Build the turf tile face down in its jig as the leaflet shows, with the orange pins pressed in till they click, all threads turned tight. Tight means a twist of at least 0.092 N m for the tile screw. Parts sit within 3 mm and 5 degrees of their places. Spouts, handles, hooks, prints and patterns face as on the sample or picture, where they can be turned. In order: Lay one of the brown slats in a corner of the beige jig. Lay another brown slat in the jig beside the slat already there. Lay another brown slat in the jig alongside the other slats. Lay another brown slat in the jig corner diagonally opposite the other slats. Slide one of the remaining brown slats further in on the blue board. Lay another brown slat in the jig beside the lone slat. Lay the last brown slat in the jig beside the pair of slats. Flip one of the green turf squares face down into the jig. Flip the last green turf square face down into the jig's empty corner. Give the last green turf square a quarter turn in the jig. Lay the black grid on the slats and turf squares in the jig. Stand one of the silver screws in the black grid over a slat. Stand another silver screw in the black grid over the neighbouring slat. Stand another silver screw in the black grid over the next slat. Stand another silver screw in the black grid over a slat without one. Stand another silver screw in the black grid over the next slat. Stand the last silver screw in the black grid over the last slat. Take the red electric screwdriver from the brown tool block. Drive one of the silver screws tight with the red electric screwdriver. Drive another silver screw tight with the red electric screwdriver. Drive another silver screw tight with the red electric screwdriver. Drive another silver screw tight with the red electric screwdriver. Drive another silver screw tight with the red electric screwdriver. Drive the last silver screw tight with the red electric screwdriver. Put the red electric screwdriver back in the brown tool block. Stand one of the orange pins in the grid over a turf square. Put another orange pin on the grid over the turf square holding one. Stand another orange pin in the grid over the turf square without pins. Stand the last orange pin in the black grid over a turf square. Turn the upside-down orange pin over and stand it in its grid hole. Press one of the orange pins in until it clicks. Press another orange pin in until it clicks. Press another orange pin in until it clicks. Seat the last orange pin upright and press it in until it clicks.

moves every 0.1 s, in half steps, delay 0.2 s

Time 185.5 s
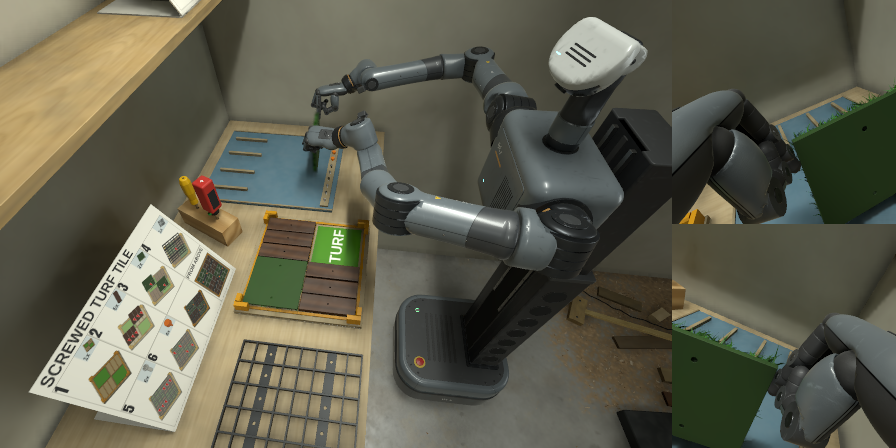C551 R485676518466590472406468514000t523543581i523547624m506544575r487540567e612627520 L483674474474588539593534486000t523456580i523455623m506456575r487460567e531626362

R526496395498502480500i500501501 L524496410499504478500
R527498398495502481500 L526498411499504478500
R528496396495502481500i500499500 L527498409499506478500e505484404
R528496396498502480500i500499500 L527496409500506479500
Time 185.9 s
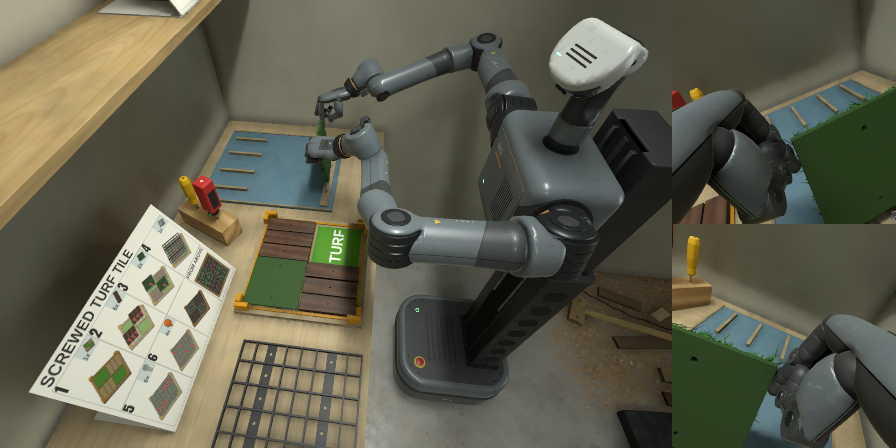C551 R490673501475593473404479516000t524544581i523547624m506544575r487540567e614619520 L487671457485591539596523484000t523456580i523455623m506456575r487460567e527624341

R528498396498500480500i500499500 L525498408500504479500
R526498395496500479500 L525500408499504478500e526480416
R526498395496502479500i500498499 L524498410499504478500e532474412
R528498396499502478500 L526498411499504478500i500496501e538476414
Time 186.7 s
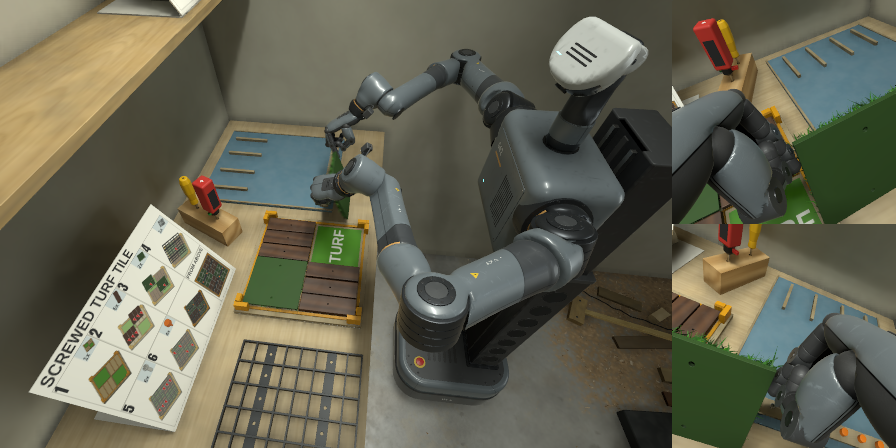C551 R502672457504596471403510521000t524544581i523546623m506544575r487540567e599631519 L498671414516591537598491480000t523456580i523455622m506456575r487460567e538616301

R526498395496502479500i500504502 L526498411500504479500i500496501
R527500398498502480500 L527502414500504479500
R526504404498500480500i500499500 L525504420499504481500
R518512429496500486500 L518512446499504486500
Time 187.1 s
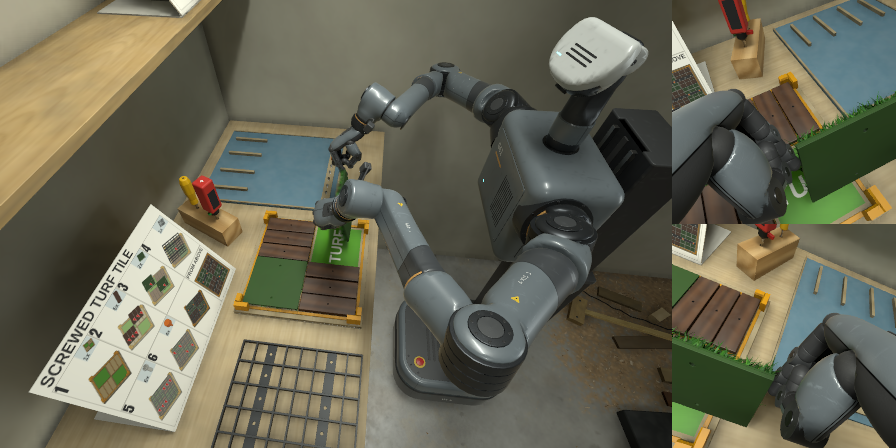C551 R508672436517594469406525523000t524544581i523547624m506544575r487540567e583639513 L503671393530588536595476478000t523456580i524452624m506456575r487460567e551611287

R510520459497500494500i500496498 L511520476
R506516482 L505514499
Ri500498499 L504504509501502498500i500495502
Ri500499500
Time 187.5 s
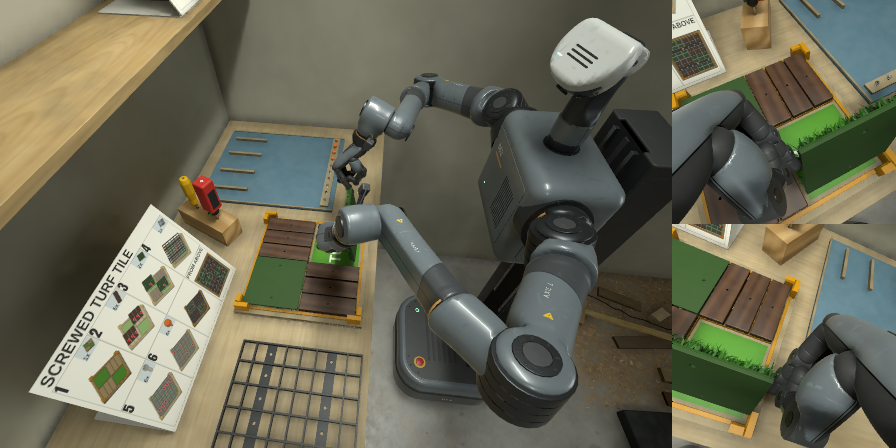C551 R512674422526591469409534524000t523544581i523547624m506544575r487540567e573643506 L506674379539585535592467477000t523456581i523453624m506456575r487460567e559609280

Ri500500501
Ri500499500 L504498505i500496501
Ri500501500
hold
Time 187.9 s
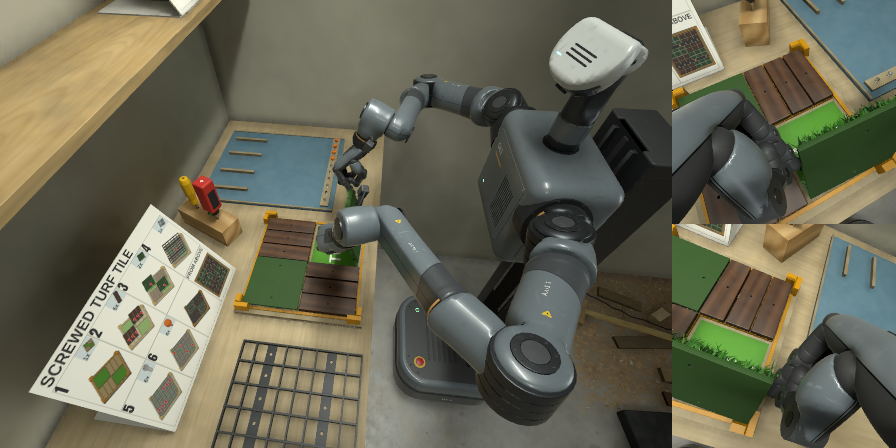C551 R513675423526591469409534524000t523544581i523545623m506544575r487540567e573644506 L506675379540585535591466477000t523456580i524453624m506456575r487460567e559610280

hold
Ri500501500 Li500495502
hold
Ri500502500 Li500496501
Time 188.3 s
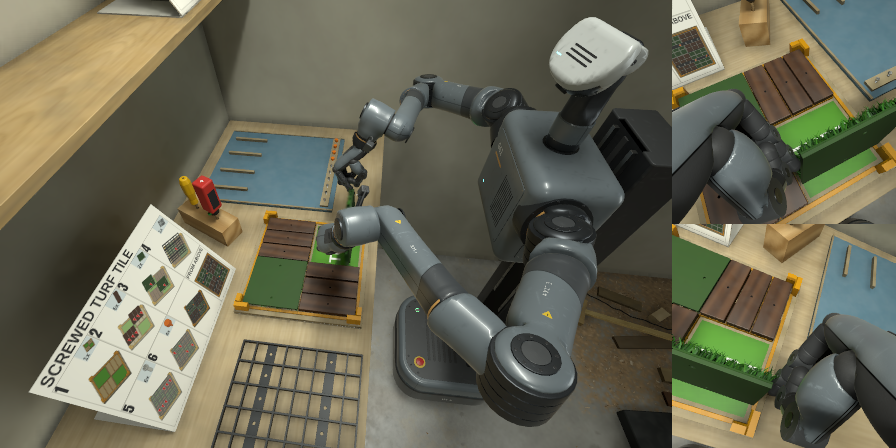C551 R513675422526591469409534524000t523543581i523546624m506544575r487540567e573644506 L507675379540585535591466477000t523456581i523453624m506456575r487460567e559610280

hold
hold
Ri500502500 Li501493503
Li501492503
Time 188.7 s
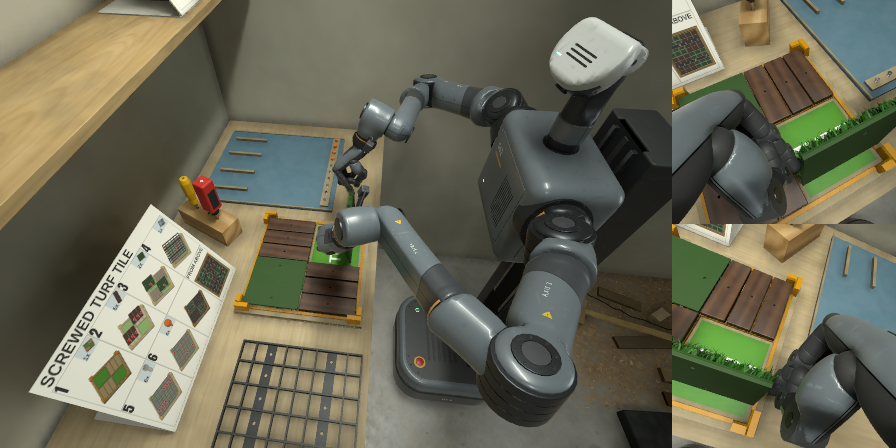C551 R513675422526591469409534524000t523543581i523547624m506544575r487540567e573644506 L507675379540585535591466476000t523456580i523454623m506456575r487460567e559610280

R501502491 L501502505
R496514491i500501500 L500512504i500494502
R487524490 L494522506
R469526494 L476524509e479508513
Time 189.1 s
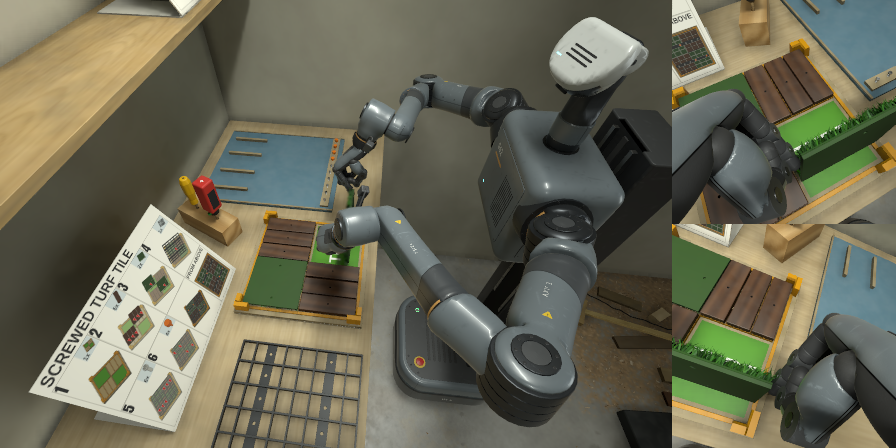C551 R513675422526591469409534524000t523543581i523547624m506544575r487540567e573644506 L506675379540585535591466476000t523455580i524452624m506456575r487460567e559610280

R454526496498498499500 L456522512
R441524498 L441520514i500495501
R436524500 L436524514
R436532500i500503501 L436530514
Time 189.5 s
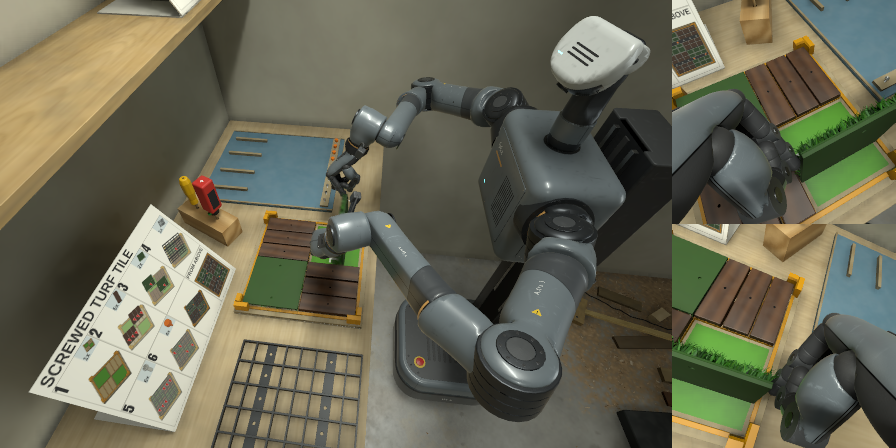C551 R507681423527591469409535523000t523543581i523547624m506544575r487540567e571646504 L501680379540585535591466476000t523455580i524451624m506456575r487460567e555612282

R443540499i500502501 L442536513i501491503
R455546497i500503501 L456544512i500498501
R471548495i500501500 L473548510
R495542493 L495540509i500501500e489516512
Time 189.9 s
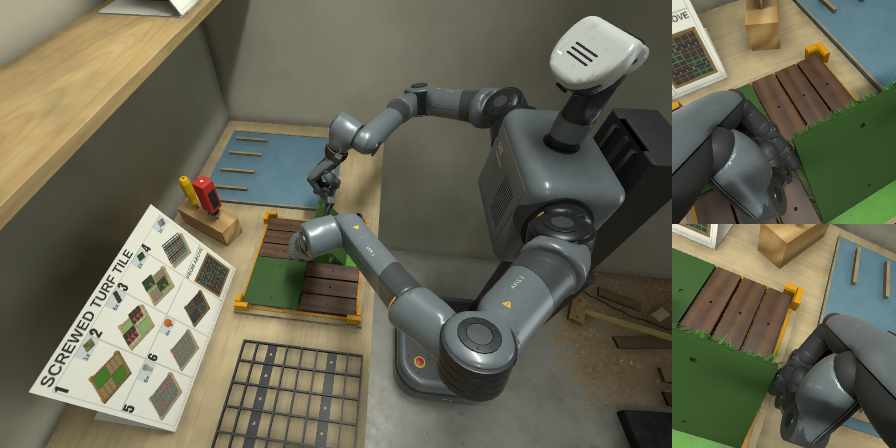C551 R493688424527591469409535523000t523544581i524548624m506544575r487540567e566648499 L487686381541584535591466476000t523455580i524451624m506456575r487460567e547617289

R509530492 L510528506i500495502e499504502
R511514493i500499500e505504503 L510512506i500499500
Re502496501 Li500498501
Ri500498499
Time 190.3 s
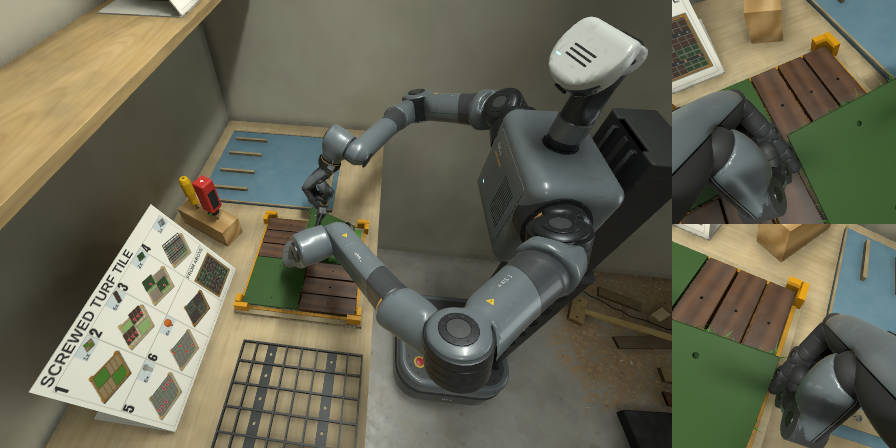C551 R490696424527591469409535523000t524544581i524549624m506544575r487540567e566652498 L484694382541584535591466476000t523455580i523455623m506456575r487460567e545620291

Li500498501
Li500499500
Li500501500
Ri500504501
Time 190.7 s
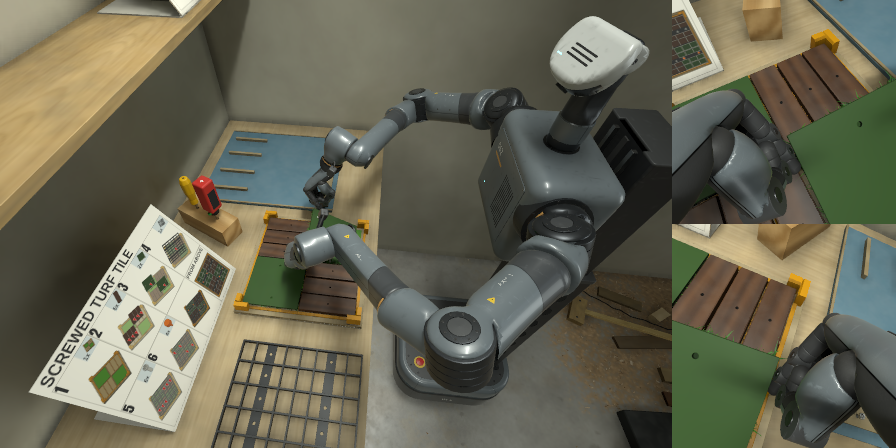C551 R491697424527591469409535523000t524544581i523547624m506544575r487540567e566651498 L485695382540585535591466476000t523455580i523456622m506456575r487460567e545620291

Ri500499500 Li500501500
R503500495i500504501 L504500505
R507506495i500497499 L506506506
R511512497i500497499 L508514507
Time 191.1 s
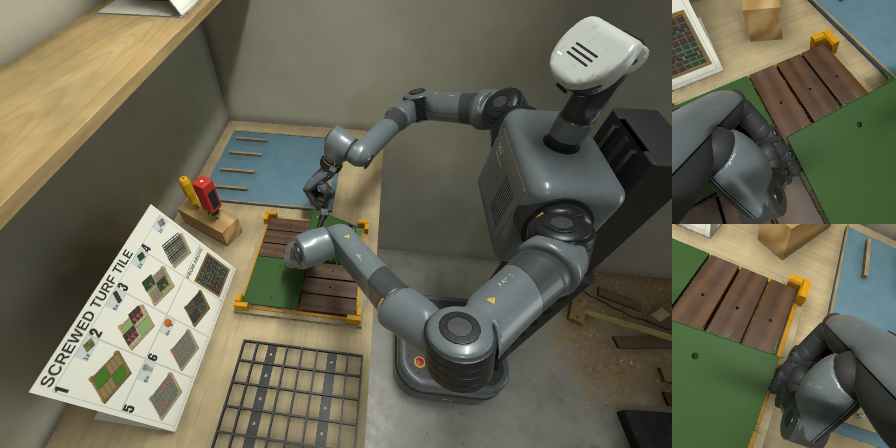C551 R491697424527591469409534523000t524544581i524549624m506544575r487540567e566651498 L485695382540585535591466476000t523456580i523458621m506456575r487460567e545620291

R514518496i500495498 L510522506
R514524496i500495498 L513526505
R512526495i500498499 L514526504i500499500
R510524494i500499500 L511526504
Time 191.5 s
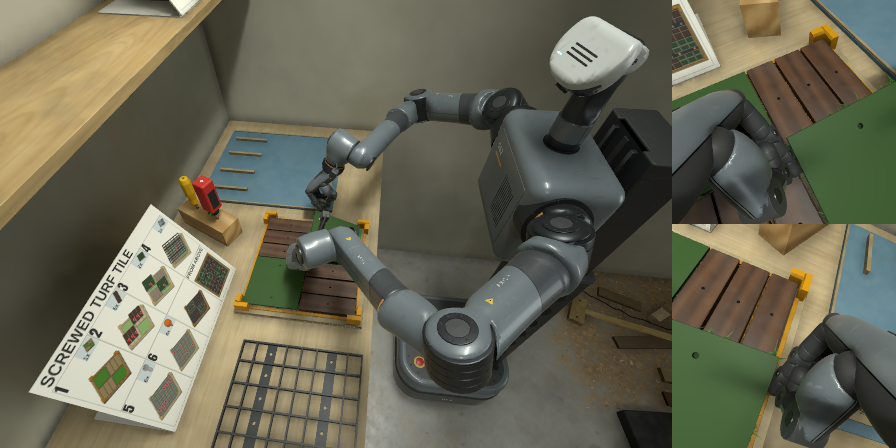C551 R493699424527591469409535523000t524544581i523546623m506544575r487540567e567652499 L486698382540585535591466476000t523456580i523460621m506456575r487460567e545621291

R506520494i500499499 L505524503
R503518495i500497499 L502518504i500498501
R502514497i500496498 L502512504499500502500
R500510496 L502508504i500499501
